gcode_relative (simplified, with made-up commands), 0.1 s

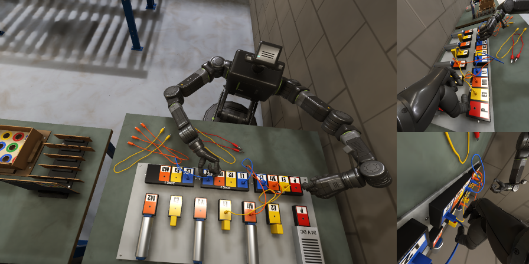R 761 -64 903, 89 30 -34, -35 93 -10, 12, tips 17 28 108, 17 65 108, 7 44 73, -10 40 63, -21 39 57. L 660 323 983, -19 -19 -96, -71 71 0, 12, tips 17 -27 107, 18 -66 108, 7 -44 74, -10 -40 66, -21 -39 59. Base. Camera 1004 -104 1742, -47 -9 -88, -32 94 8

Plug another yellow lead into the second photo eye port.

T1 G91 G1 X-11.4 Y-5.4 Z14.7 A-0.5 B1.7 C-1.5 S12.2
T1 M100 (ring) 0.0 0.7 1.6
T2 G91 G1 X-0.2 Y-0.5 Z0.4 A0.0 B0.0 C0.0 S12.7
